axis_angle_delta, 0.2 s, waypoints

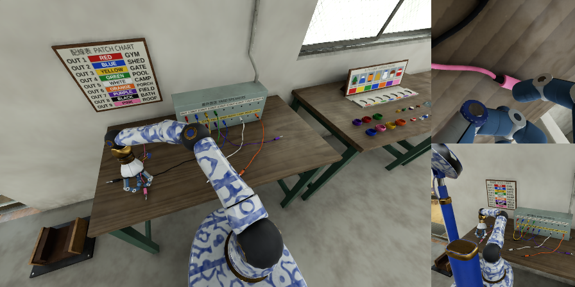R 432 352 27, -35 -7 -93, -92 -17 36, 27, tips 0 28 102, 16 9 133, -15 9 133. Base. Camera 15 128 705, 63 -19 -75, -29 -96 0

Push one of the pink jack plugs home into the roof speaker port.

position: 0.8 -0.5 -1.7; rotation: -0.09 -0.96 -0.26 0.3; gripper: 2.7; thumb: 0.0 -0.1 -0.2; index: 0.0 0.0 0.0; middle: 0.0 0.0 0.0
base: 0.0 0.0 0.0
